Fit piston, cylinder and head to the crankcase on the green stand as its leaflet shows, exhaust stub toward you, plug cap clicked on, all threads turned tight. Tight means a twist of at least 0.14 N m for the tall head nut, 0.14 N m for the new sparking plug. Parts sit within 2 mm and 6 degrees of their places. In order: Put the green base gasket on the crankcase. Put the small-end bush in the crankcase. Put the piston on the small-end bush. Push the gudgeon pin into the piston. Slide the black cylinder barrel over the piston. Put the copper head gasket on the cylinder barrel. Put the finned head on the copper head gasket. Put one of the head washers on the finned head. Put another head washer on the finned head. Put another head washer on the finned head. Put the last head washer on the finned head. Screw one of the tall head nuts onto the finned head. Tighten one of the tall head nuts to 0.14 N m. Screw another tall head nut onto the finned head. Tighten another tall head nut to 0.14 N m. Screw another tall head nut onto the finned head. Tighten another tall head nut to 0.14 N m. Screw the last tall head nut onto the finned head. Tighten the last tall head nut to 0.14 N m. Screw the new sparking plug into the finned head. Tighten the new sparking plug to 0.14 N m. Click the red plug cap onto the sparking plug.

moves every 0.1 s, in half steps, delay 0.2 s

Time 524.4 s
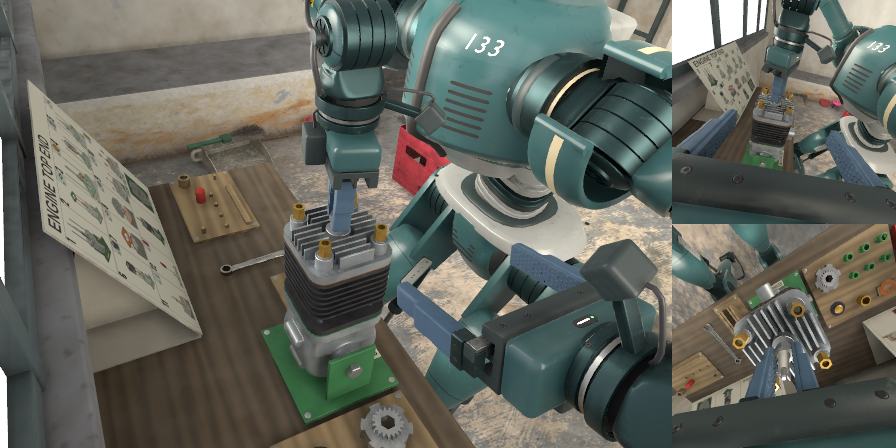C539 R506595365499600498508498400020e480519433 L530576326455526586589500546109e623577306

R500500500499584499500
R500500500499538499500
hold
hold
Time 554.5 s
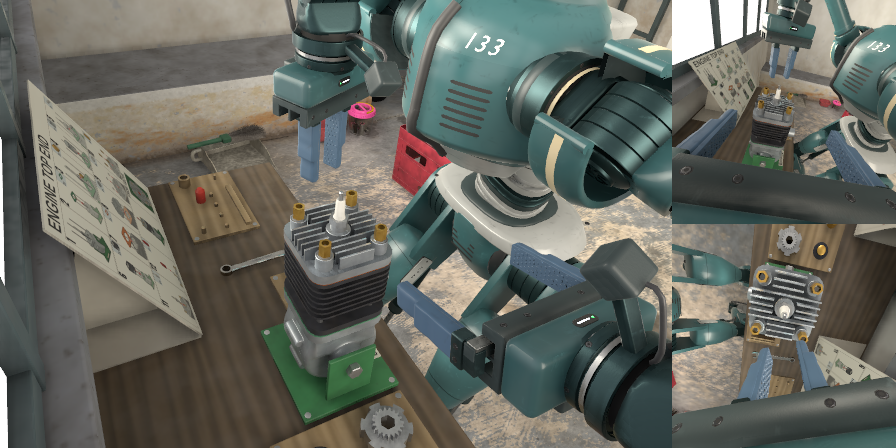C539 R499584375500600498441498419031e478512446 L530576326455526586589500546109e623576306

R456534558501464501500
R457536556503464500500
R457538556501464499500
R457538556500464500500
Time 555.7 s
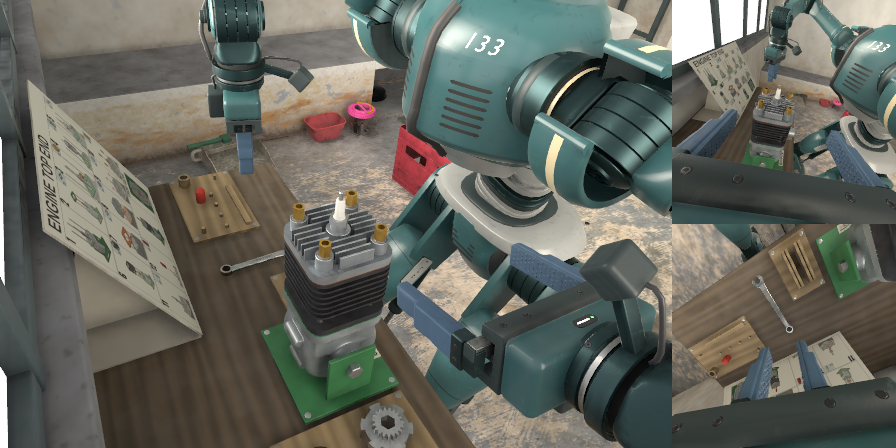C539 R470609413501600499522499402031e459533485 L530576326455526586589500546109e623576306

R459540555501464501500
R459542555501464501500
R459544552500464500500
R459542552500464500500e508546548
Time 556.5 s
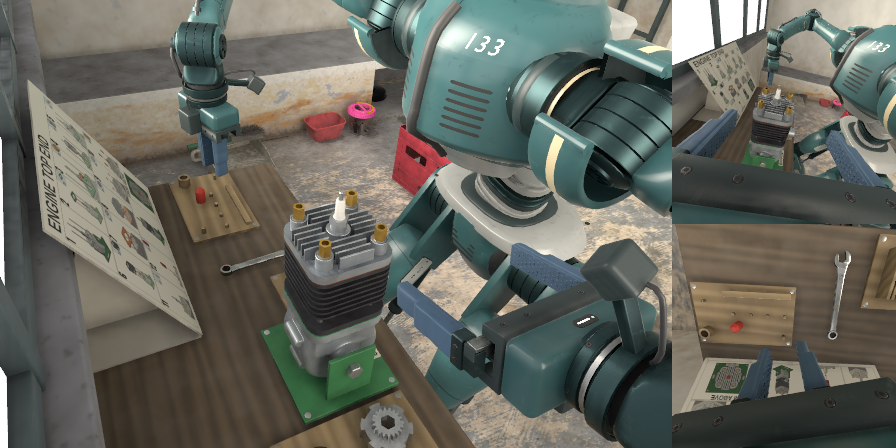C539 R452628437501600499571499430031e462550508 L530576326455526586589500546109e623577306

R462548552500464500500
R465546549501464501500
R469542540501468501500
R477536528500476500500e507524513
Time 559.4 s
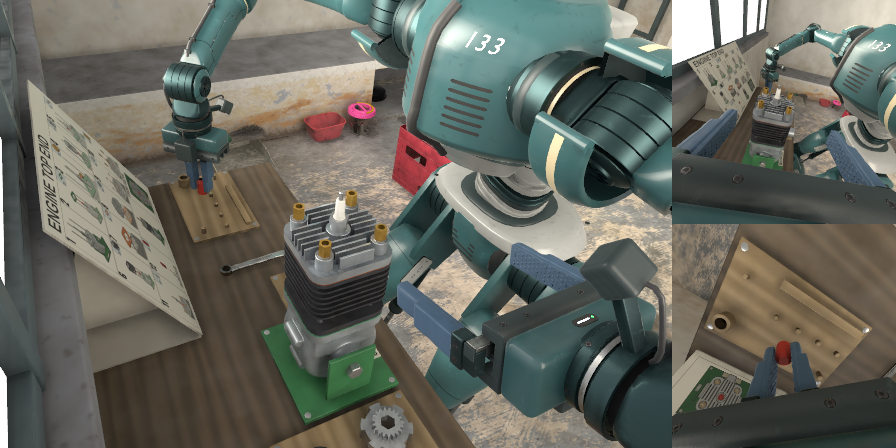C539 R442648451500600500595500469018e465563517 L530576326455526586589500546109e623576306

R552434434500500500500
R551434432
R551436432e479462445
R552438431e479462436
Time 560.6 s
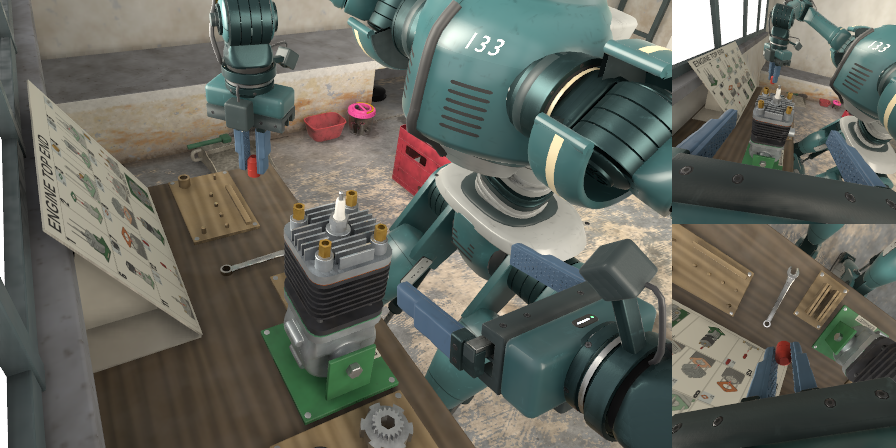C539 R476605406500600501595500469018e455541479 L530576326455526586589500546109e623576306

R554442427e527458419
R555442428e533462419
R555444428e536470422
R555446425e541474422
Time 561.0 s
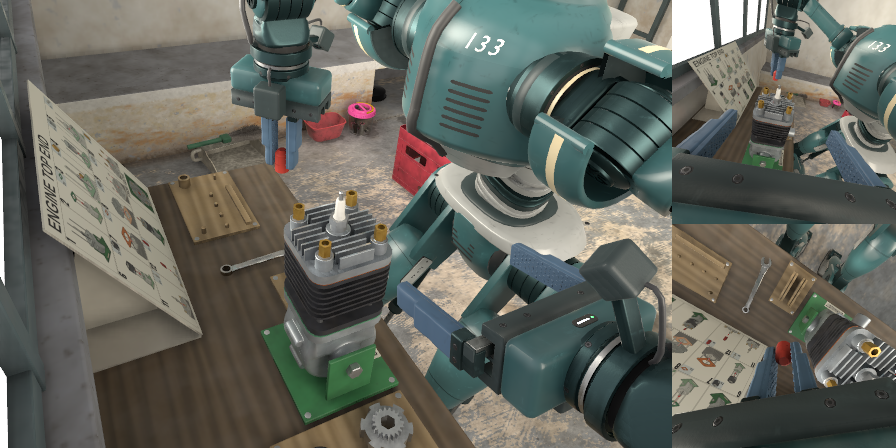C539 R488592389500600501595500469018e459532461 L530576326455526586589500546109e623576306

R554452427e547476425
R552458431500500500500e548482429
R544476442e540490441
R531496458e528498458
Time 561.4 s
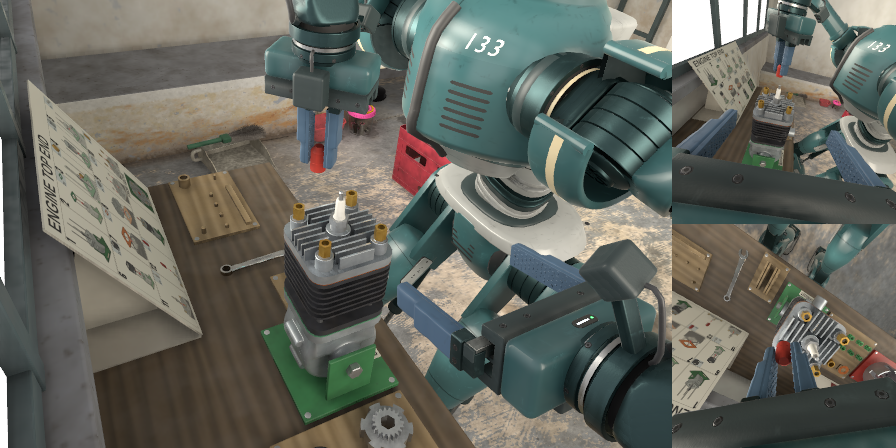C539 R501580373500600502595500469018e468526443 L530576326455526586589500546109e623577306

R517502477
hold
hold
hold
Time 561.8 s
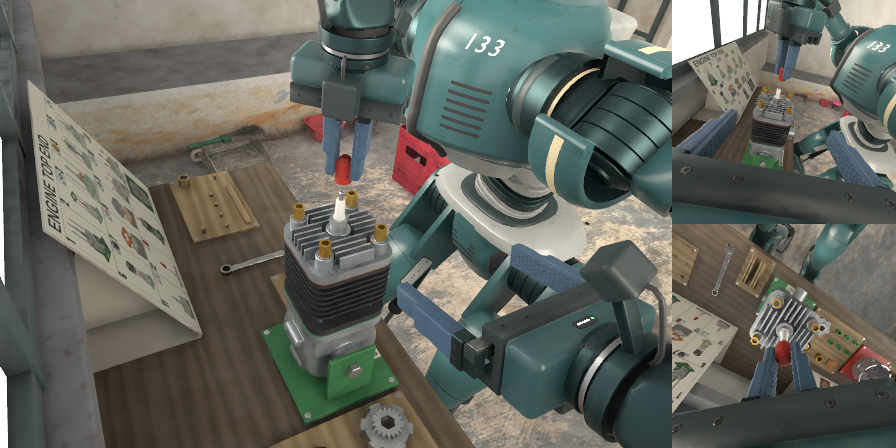C539 R507578365500600502595500469018e475525433 L530576326455526586589500546109e623577306

R500512500499500499500
R500522500
R499522499
R499518499
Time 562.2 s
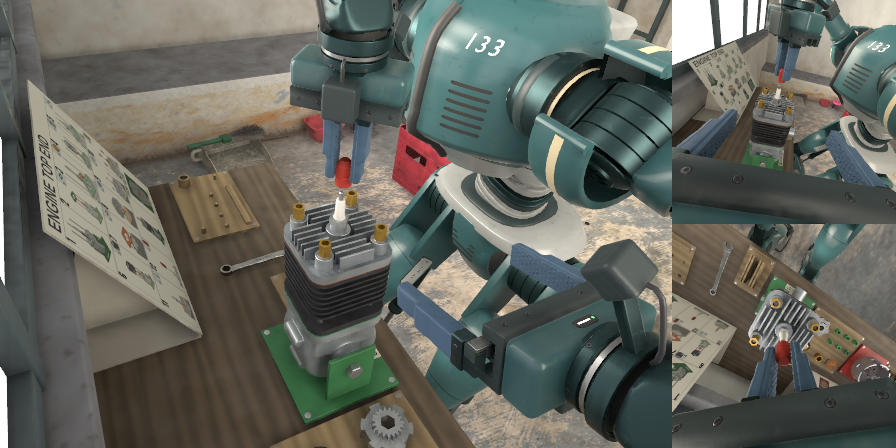C539 R507580365501600501595499469018e474525433 L530576326455526586589500546109e623577306

R500516500
R500514500
R500514500
R500516500
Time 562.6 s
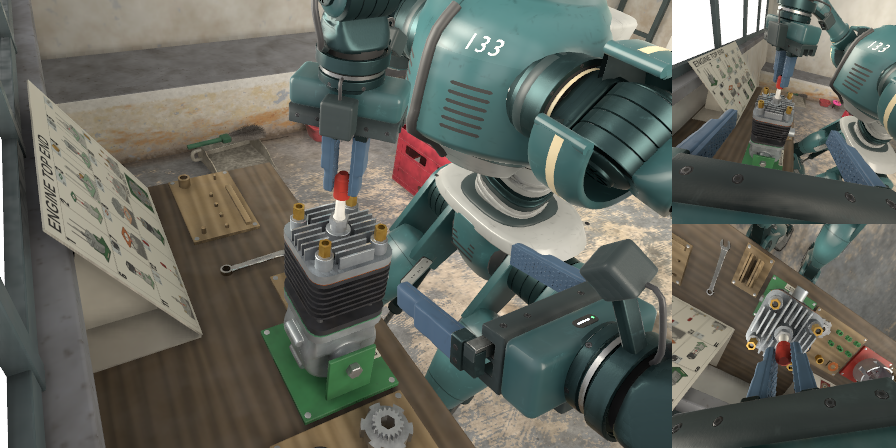C539 R506584365501600501595499469018e473527433 L530576326455526586589500546109e623577306

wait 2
R500510500
R500506500
R500500500
R500496500
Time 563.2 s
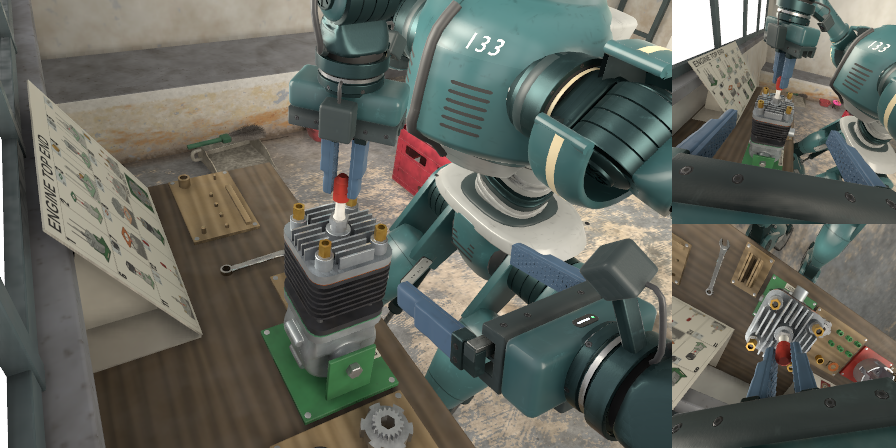C539 R506585365501600500595499469018e473528433 L530576326455526586589500546109e623577306

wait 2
R500498500
R500500500
hold
R500500500500502500514
hold
R500500500500500500500
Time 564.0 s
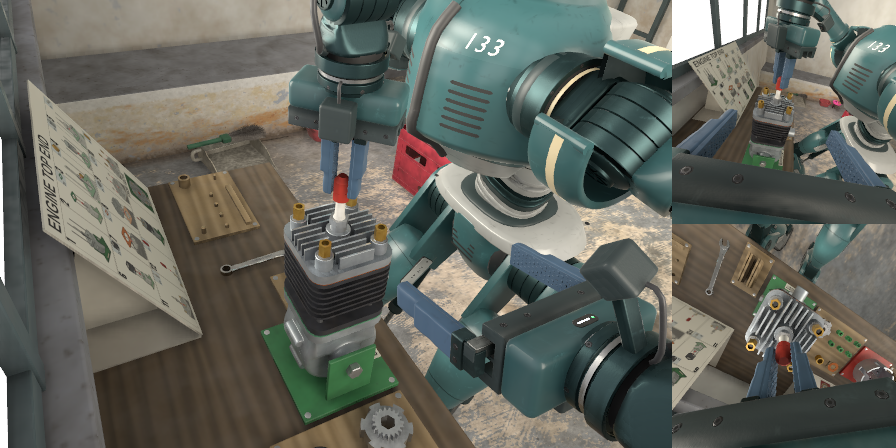C539 R506585365501600500595499469018e473528433 L530576326455526586589500546109e623577306

hold
R500498500
R500480500
R499462504500500500540
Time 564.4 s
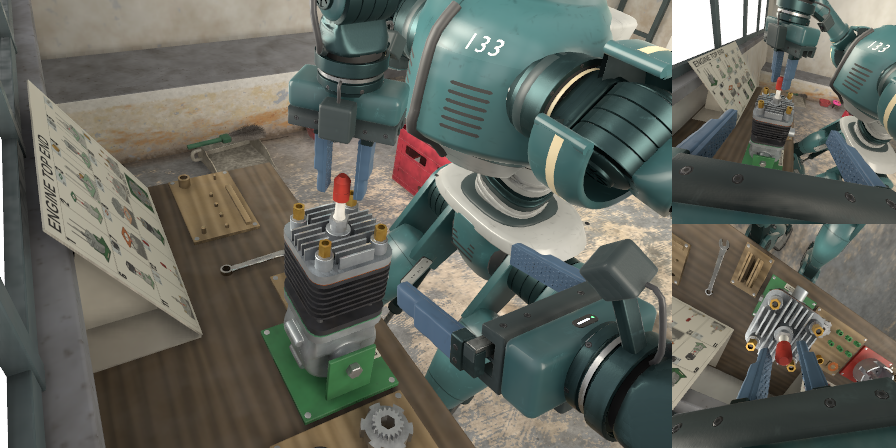C539 R506584365501600500595499469032e473528433 L530576326455526586589500546109e623577306

R486454523500500500540e497476528
R470452544500500500540e486474551
R459466566500500500540
R450482578500500500540
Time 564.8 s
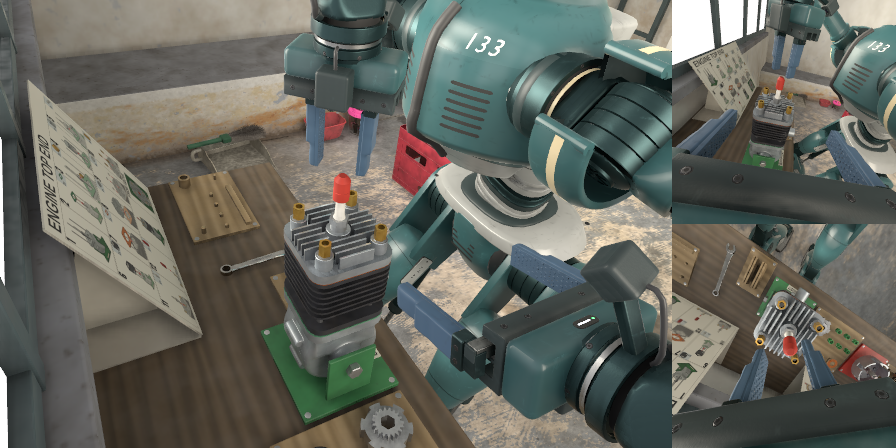C539 R504576369501600500595499469047e473525436 L530576326455526586589500546109e623577306

R449490579501500499540
R453492575503500500540e473504578
R463494559501500501532e484500564
R474494540
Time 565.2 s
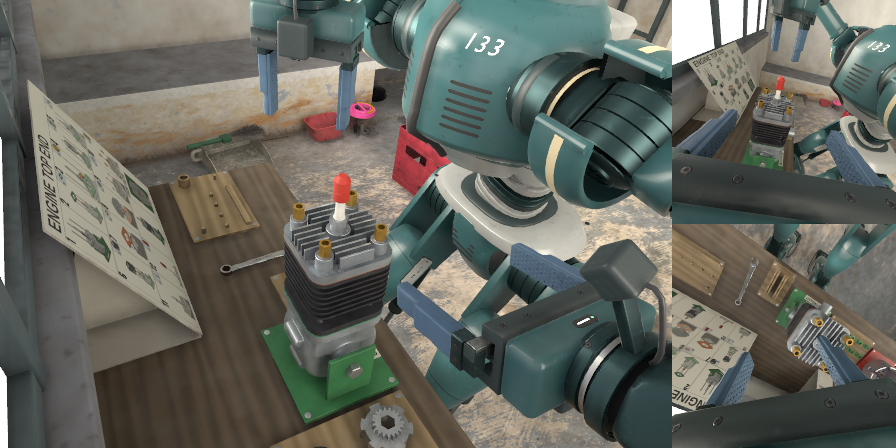C539 R494572385502600500595498469083e466524453 L530576326455526586589500546109e623577306

R487496521
hold
hold
hold
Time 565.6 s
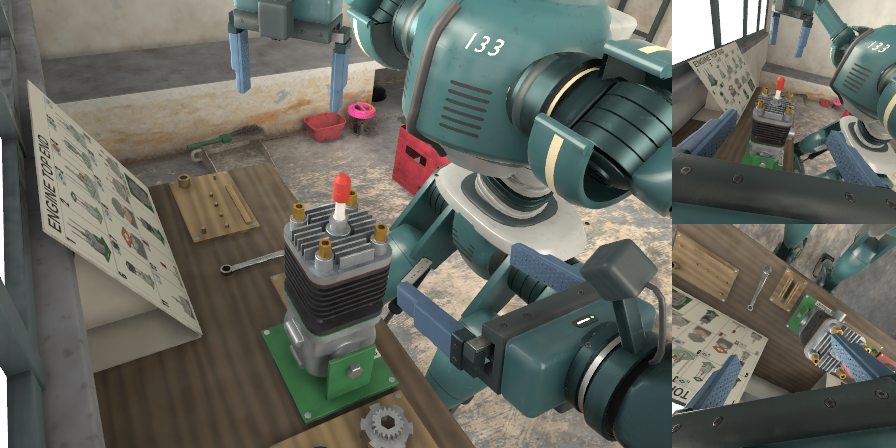C539 R489571393501600500595499469110e463524464 L530576326455526586589500546109e623577306

hold
hold
hold
hold
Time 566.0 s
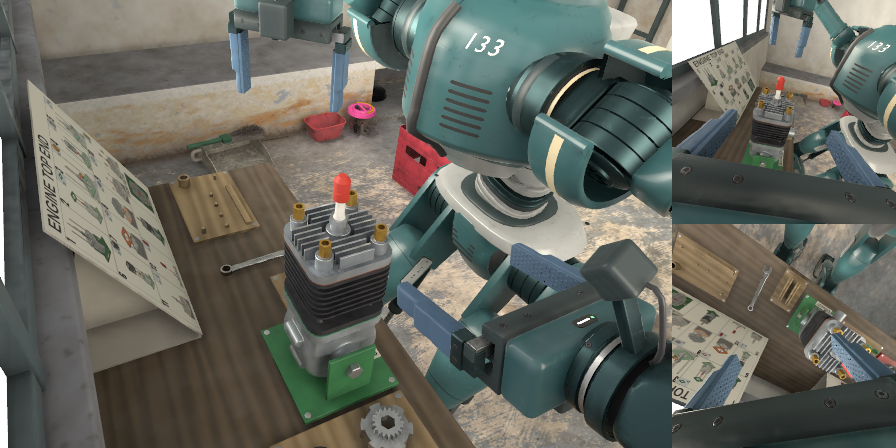C539 R489571393501600500595499469110e463524463 L530576326455526586589500546109e623577306

hold
hold
hold
hold
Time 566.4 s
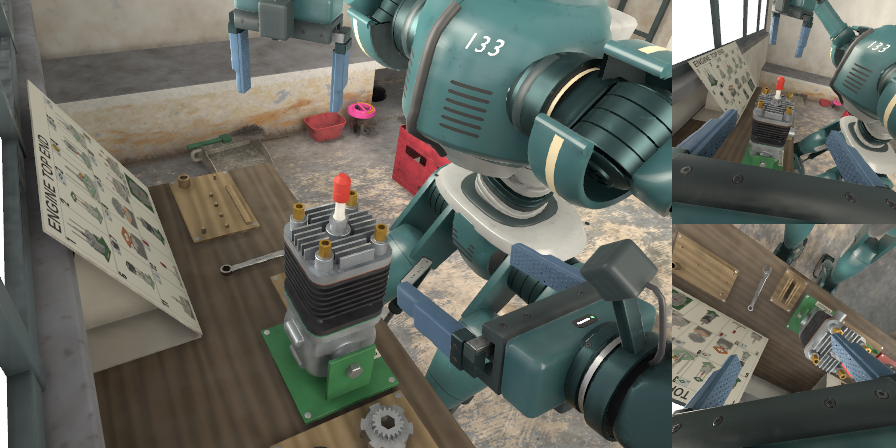C539 R489571393501600500595499469110e463524463 L530576326455526586589500546109e623577306

done
